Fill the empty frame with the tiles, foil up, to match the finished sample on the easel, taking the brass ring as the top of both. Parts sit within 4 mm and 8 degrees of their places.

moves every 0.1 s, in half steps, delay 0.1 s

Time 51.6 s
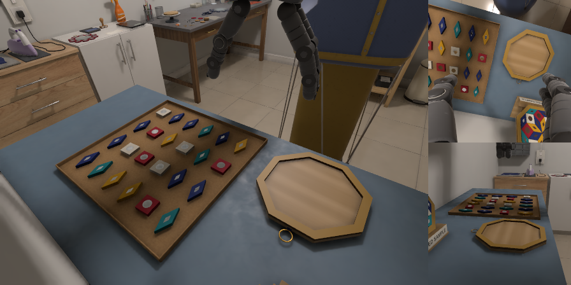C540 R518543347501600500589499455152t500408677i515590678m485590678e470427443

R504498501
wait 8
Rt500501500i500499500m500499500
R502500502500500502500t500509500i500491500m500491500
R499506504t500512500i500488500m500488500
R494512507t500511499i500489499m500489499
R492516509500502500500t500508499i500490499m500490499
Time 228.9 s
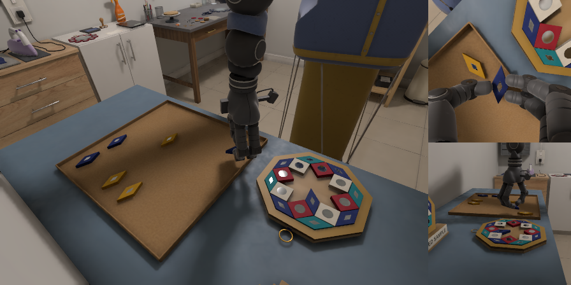C540 R514601363499600501519501402020t500477659i515519660m485520660e448478442

R597498447498524500500e550502417
R597500447498526500500e563482413
R596498445498526500500e569474416
R595500447498524500500e566498420
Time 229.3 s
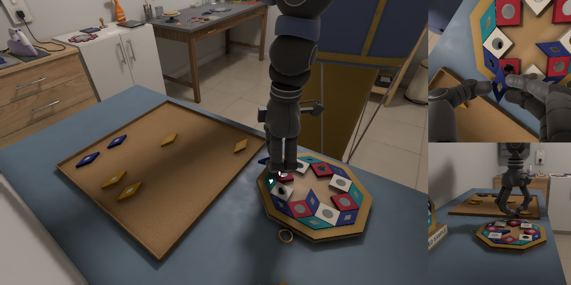C540 R534601351500600500500500400020t500477659i515519660m485520660e460476422

R595504447498524500500e563516423
R588506451498522500500e560522431
R577508455498520500500e553522442
R562508466498516500500e542522456
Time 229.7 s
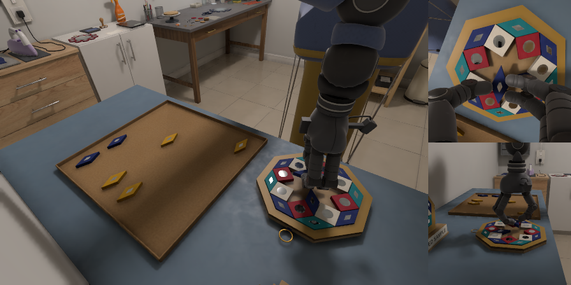C540 R553602340500600500483500401020t500477659i515519660m485520660e475476406

R544510477500510500500e529518469
R528510485498506500500e518516481
R516508493498504500500t500503499i500498499m500497499
R509506498
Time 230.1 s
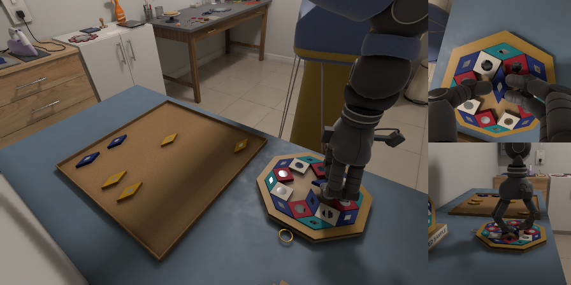C540 R561605336500600501476500403020t500477659i515519660m485520660e482479398

R504502499
Rt500503498
hold
hold
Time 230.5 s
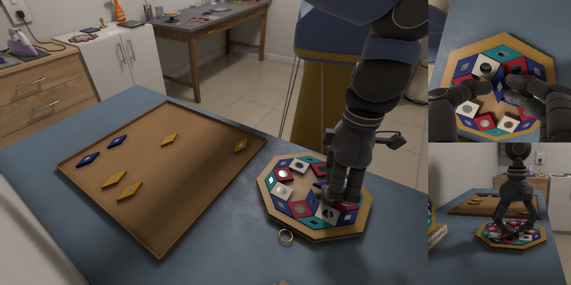C540 R562606335500600500475500403020t500477659i515519660m485520661e483480397

R502498500
R500500500
R500502500
R502502500
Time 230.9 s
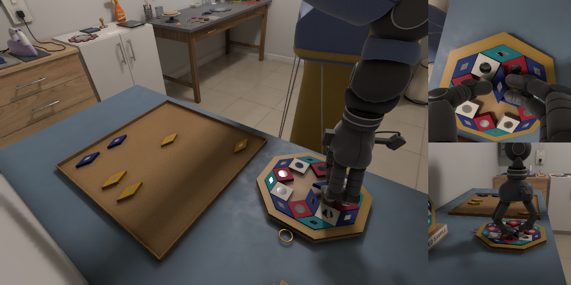C540 R561606335500600500475500403020t500477659i515519660m485520661e483480397

R502504500
R502506500
R502506502
R504504501
